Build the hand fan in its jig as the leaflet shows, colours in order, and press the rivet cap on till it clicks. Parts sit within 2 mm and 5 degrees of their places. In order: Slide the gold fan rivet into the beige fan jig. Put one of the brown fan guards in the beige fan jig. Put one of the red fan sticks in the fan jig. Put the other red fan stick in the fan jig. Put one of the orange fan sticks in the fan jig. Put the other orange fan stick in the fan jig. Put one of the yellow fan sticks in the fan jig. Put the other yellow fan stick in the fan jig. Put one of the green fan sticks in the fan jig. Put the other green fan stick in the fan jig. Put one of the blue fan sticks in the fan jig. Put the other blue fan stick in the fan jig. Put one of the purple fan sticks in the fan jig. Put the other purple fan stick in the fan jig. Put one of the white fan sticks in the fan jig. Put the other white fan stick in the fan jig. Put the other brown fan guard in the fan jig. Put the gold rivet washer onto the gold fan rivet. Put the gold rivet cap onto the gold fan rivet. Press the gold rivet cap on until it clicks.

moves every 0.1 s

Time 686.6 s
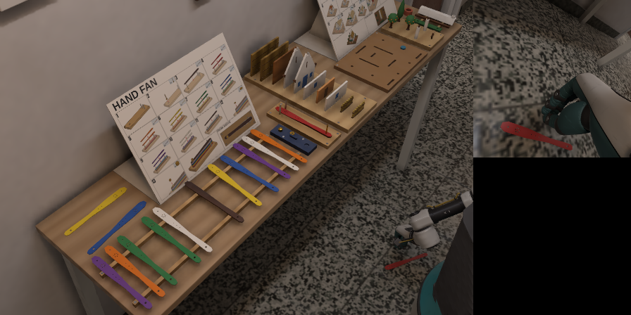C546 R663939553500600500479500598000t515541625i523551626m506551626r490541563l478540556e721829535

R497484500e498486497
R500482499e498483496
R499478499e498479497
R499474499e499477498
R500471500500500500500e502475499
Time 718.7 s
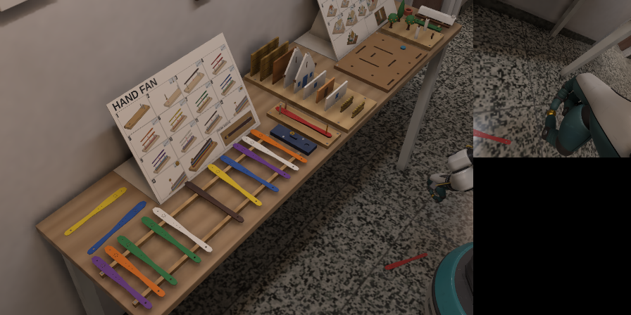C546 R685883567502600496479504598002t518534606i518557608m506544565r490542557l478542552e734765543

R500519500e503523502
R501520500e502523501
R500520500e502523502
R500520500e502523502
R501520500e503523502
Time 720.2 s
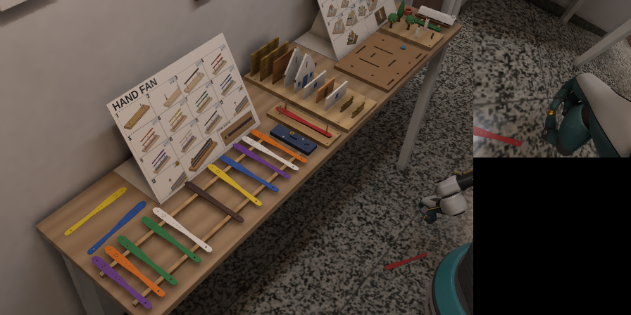C546 R686916568502600496479504598002t518534606i518557608m506544565r490542557l478542552e738801545

R500519499e502523503
R500519499e502523503
R500518500e502523503
R500519500e502523503
R500520500e501524503
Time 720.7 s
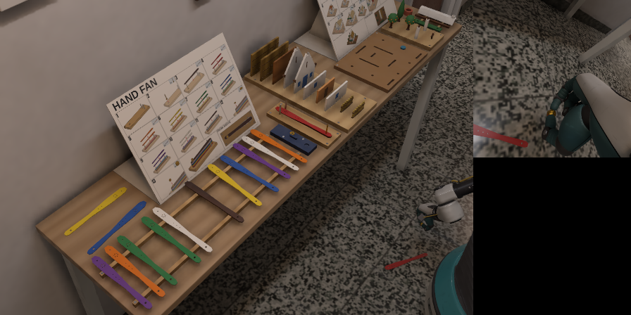C546 R686926568502600496479504598002t518534606i518557608m506544565r490542557l478542552e739812547

R499519500e502523503
R499518500e501523503
R499518500e501522503
R498516500e502522504
R498513499e504521506
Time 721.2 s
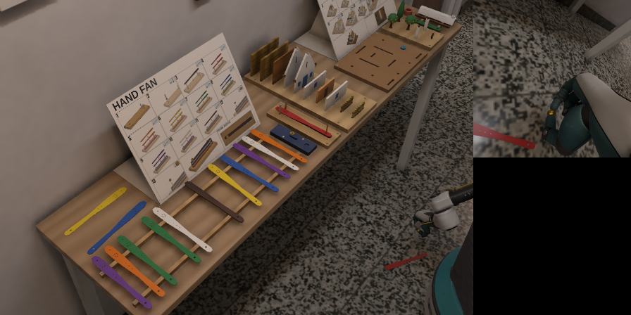C546 R685937568502600496479504598002t518534606i518557608m506544565r490542557l478542552e741824549

R498509499500500501500t501503499e504516505
R498504500e501509503
R497500500
hold
R501500500
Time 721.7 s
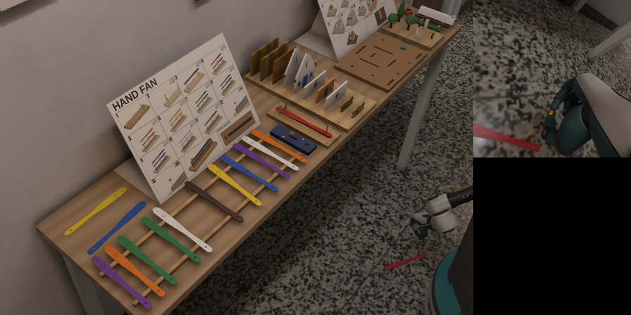C546 R684939567501600496479504598002t518534607i518557608m506544565r490542557l478542552e742828550

hold
hold
R501505499499498500500
R502511497499497499500
R503518496498497499500
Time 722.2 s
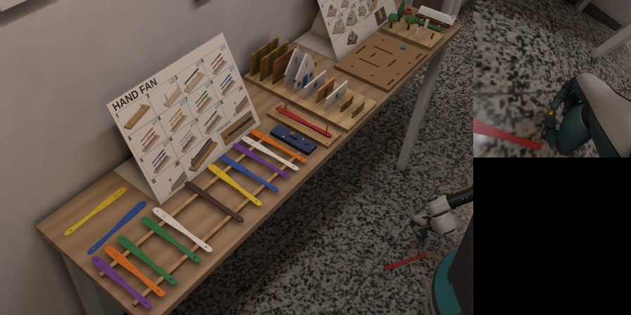C546 R684943567502600495477505597002t518533607i518557608m506544565r490543557l478542552e740829549

R503523495498497499500
R503526494498496499500
R503527493498496498500
R504527495498497498500
R503527495498497498500
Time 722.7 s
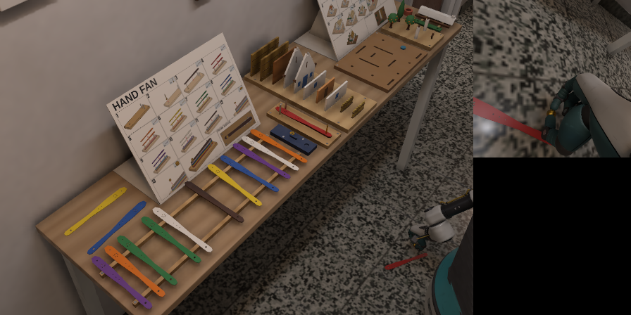C546 R686957564505599491471510595002t518533607i518557608m506544565r490543557l478542552e730834544

R503525496498497499500
R501523496498496499500
R502517498499497498500
R501511499499498498500
R502506500e472502495
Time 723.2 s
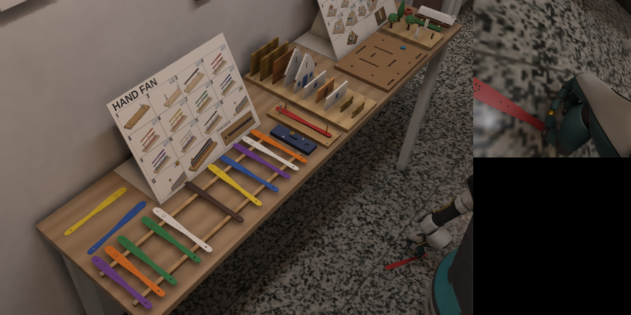C546 R686968563508599488466514593002t518533607i518557608m506544565r490543557l478542552e711838540

R500503499e476501495
R501500499500500500500e484500496
R500498499e492500498
R501498500e498500500
Re499500500
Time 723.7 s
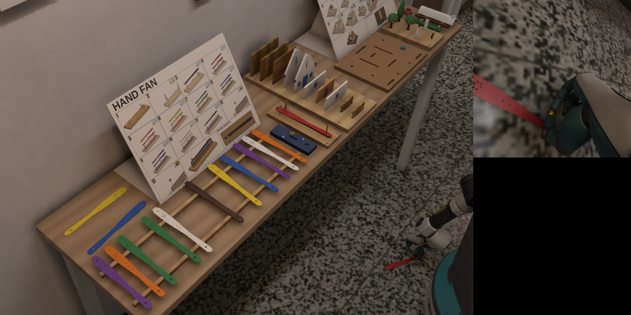C546 R686969562508599488466514593002t518533607i518557608m506544565r490543557l478542552e704838539

hold
hold
Rt500501500i500498499
Rt500500499i500499500
Rt500498500i500502500
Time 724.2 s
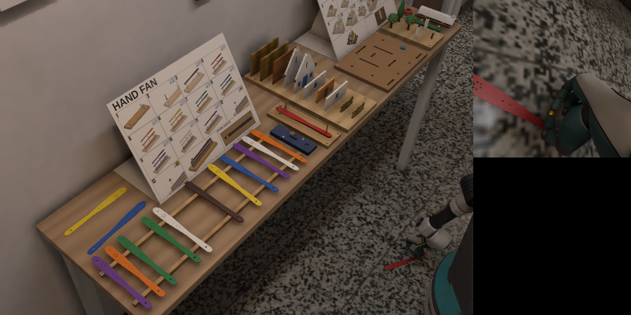C546 R686969562508599488466514593003t518533607i518557608m506544565r490543557l478542552e704838539

Rt500495501i499505500
Rt500494501i499508500m500500502r500500502l500500502
Rt500496500i499508500m500499505r500500503l500498504
Rt499500499i499507500m500500506r500500504l500499503
Ri499505501m500500506r500498505l501498503
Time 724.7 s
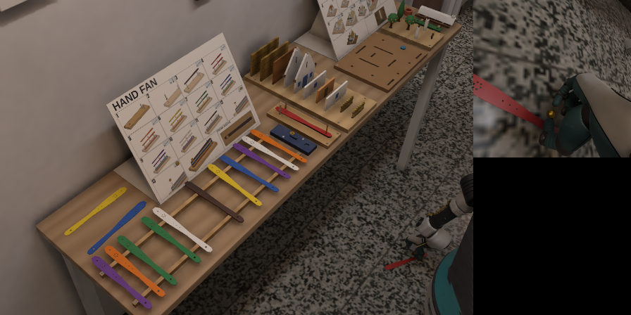C546 R686969562508599488466514593012t518528607i518566607m506544570r490542561l478540556e704838539

Ri499504501m500500505l501499503
Rr500498503
R500497500r500500502
R500496501i499502502r500500502l500500502
R500494502i500501502
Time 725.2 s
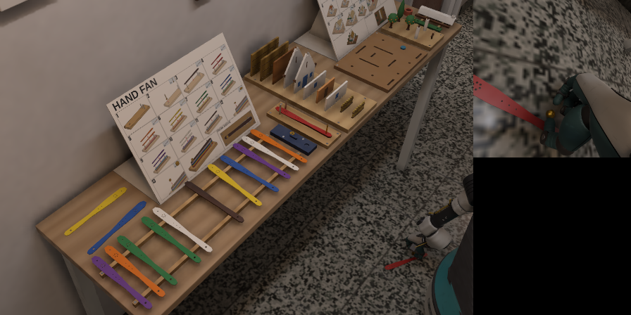C546 R686968563508599488466514593013t517529606i517569608m506543574r490540565l479539559e707838539

R500490501i500498500
R501484499501500501500i500497499
R501483498502500501500i500497499
R500489499502500501500
Ri500499500
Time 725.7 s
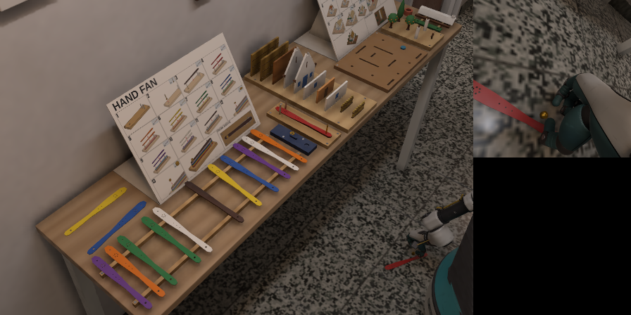C546 R686963562507599491466511593011t517529606i517566608m506543574r490540566l478539560e722837542

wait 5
R501498500
hold
hold
hold
R495495507502500501500
R491491513504499501500
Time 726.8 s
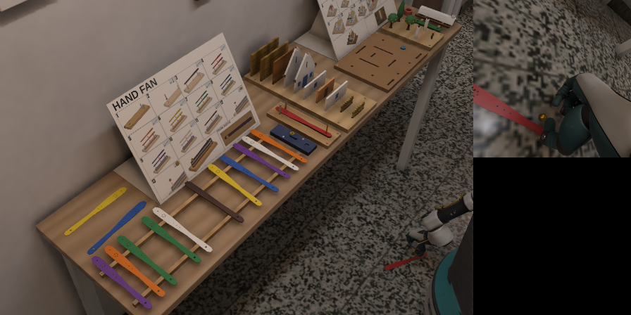C546 R685962564506600492466509594011t517529606i517565608m506543574r490540566l478539560e722837542

R488487516505499502500
R489486514505500502500
R491486511505500502500
R493488507505500502500
R497492504
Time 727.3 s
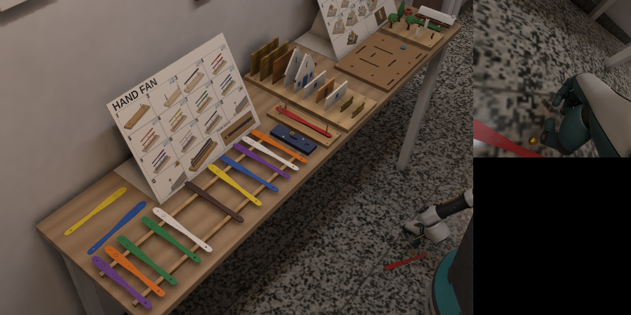C546 R681956570504600500465501594011t517529606i517565608m506543574r490540566l478539560e725836544

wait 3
Rt501499501i500501502
Rt501494508i498509510
Rt500482517i497524517
Rt499468516i498532513
Rt498468509i500526506
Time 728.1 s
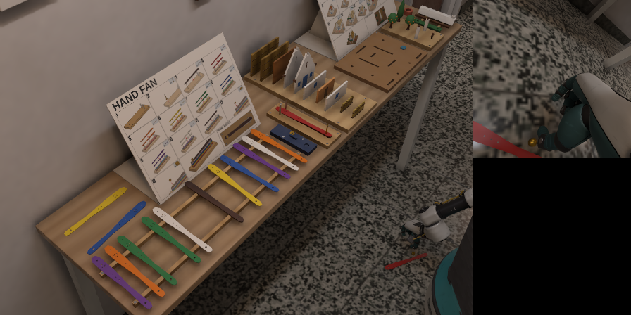C546 R681956571503600501466500594040t518512623i514589625m506543574r490540566l478539560e725836544

Rt499477501
Rt498490499i500507499
Rt499496499i500504499
Rt499498499
hold
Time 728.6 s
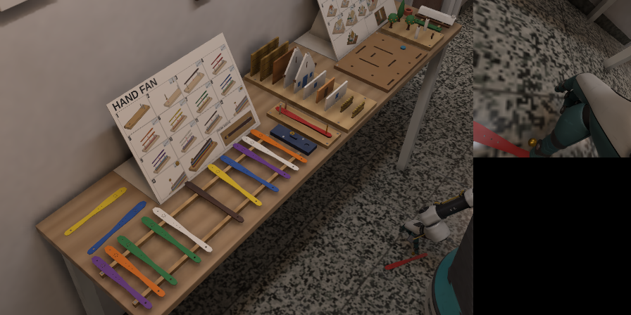C546 R680956571503600501466500594072t515488623i515605624m506543574r490540566l478539560e725836544

hold
Rt500514502i500489502
Rt500516502
Ri500486501
Ri500489500
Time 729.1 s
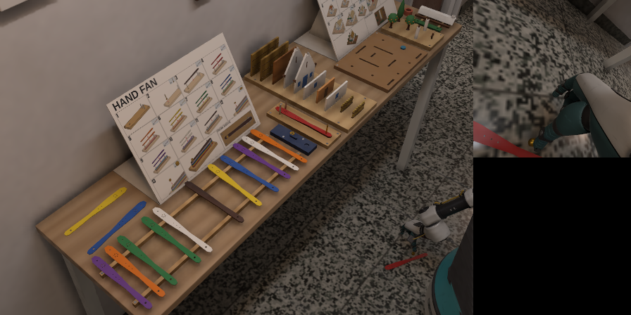C546 R681956571503600501466500594050t515502625i515591626m506543574r490540566l478539560e725836544

Rt500507500i500490500
Ri500489500
Rt500500498i500489500
Rt500506499i500489500
Rt500509500i500488500
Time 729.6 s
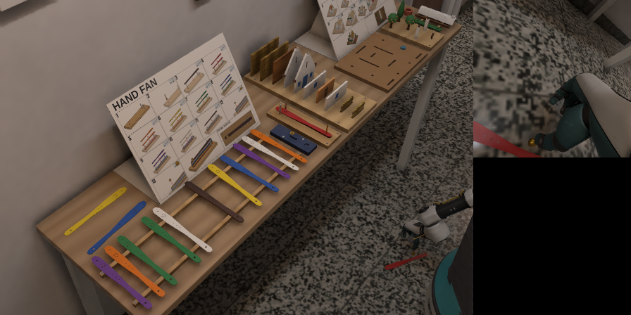C546 R681956571503600501466500594034t515510625i515575626m506543574r490540566l478539560e725836544

Rt500510500i500487500
Rt500510500i500493500
Rt500510500i500494500
Rt500511500
Rt500501499i501496499
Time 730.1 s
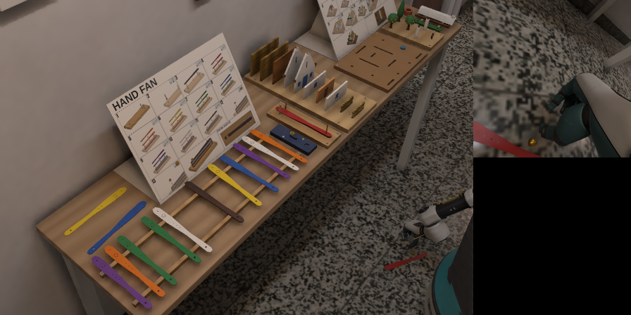C546 R681956571503600501466500594013t515526625i515563626m506543574r490540566l478539560e725836544

Rt500505499i501493498m500500498r500500498l501500498
Rt500502499i500499499m500500501r499500500l501500500
Rt500508499i500496499m500500499r500500499l500500499
Rt500507499i500497499m500500497r500500497l500500497
Rl501500497
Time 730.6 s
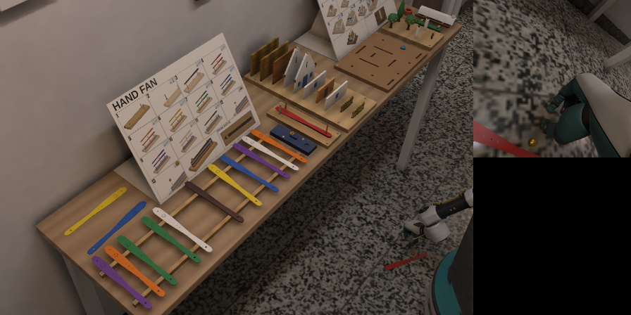C546 R681956571503600501466500594003t516532623i516557624m506544571r490540563l479539557e725836544

Rm500500497r500500497
Rt499497501i499506502m500500502r500500502l500500502
Ri499507502m500499503r500501503l500500502 B503503500
B510513500
Rm500500502r500500502l500500502 B520526499
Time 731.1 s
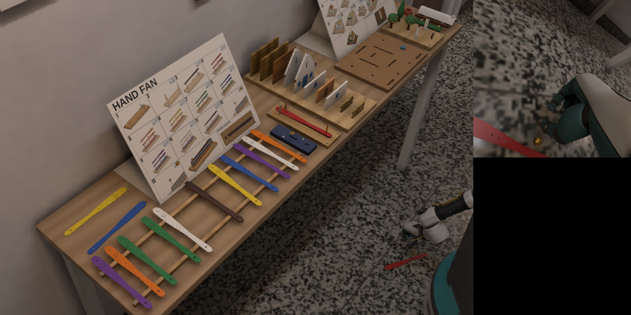C546 R678956567503600501466500594007t515530624i515563625m507543573r490541565l479539558e724835542

B528536499
B530538499
B526534499
B517523500
hold
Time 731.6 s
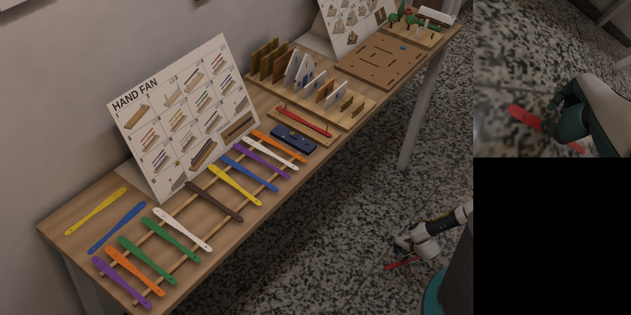C546 R666956551503600501466500594008t515530624i515563626m507543574r490540566l479539560e711836525

hold
hold
hold
hold
hold
